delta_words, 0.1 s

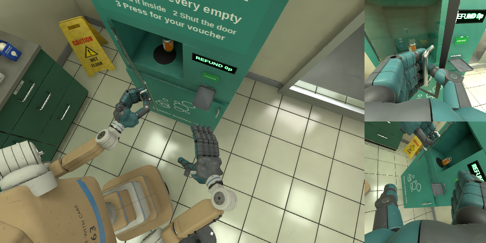R 24 916 135, -40 49 77, 47 -61 64, 156, tips 0 -96 181, 43 93 184, 14 93 184, -14 93 184, -43 93 184. L -208 955 387, 53 16 83, 85 1 -53, 0, tips 0 10 177, 43 -7 182, 14 -7 182, -14 -7 182, -43 -7 182. Camera 2077, -2 97 26, 100 2 0

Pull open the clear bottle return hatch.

R right 0 tipaway 0 L left 23 near 10 tipnear 1t500491496i500504498m500504498r500504498l500505498
